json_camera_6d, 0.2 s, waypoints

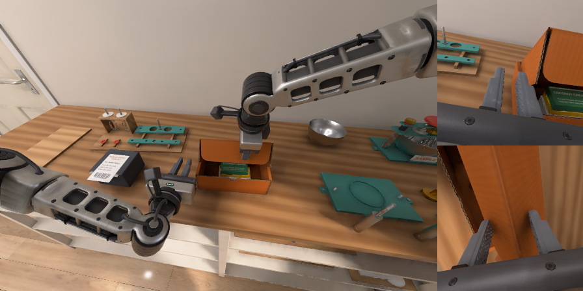R 80 7 471, 3 48 87, 8 -87 48, 50. L -102 52 468, 13 -57 81, 99 13 -7, 17. Base. Head 0 42. Camera 484, 0 -74 -67
{"right": {"position": [0.080, 0.007, 0.471], "rotation": [-0.996, -0.055, 0.064, 0.079, -0.874, 0.480], "gripper": 0.050}, "left": {"position": [-0.102, 0.052, 0.468], "rotation": [0.066, -0.815, -0.576, 0.989, 0.130, -0.070], "gripper": 0.017}, "base": [0.000, 0.000, 0.000], "head": [0.001, 0.735]}

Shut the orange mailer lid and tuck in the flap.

{"right": {"position": [0.080, 0.051, 0.482], "rotation": [-0.996, -0.053, 0.068, 0.064, -0.985, 0.163], "gripper": 0.049}, "left": {"position": [-0.142, 0.058, 0.447], "rotation": [0.380, -0.634, -0.674, 0.830, 0.555, -0.054], "gripper": 0.026}, "base": [0.000, 0.000, 0.000], "head": [0.001, 0.734]}
